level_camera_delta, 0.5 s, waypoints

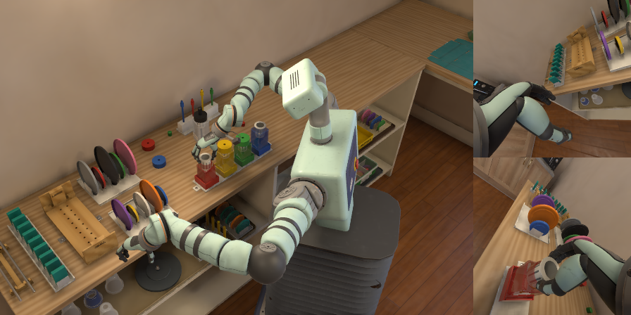R -114 1236 1331, -5 100 0, -97 -5 -22, 36, tips 13 14 104, 21 62 106, 5 63 106. L -277 1160 834, 0 100 0, 99 0 -16, 60, tips 13 -3 104, 20 -75 105, 6 -76 105. Base. Camera 1361, 0 68 73, 100 0 0

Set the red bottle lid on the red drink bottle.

R460470530500500501535t500484500i499519500m500518500 L500499501500500500501t500500500i500500500m500499500 B500501500
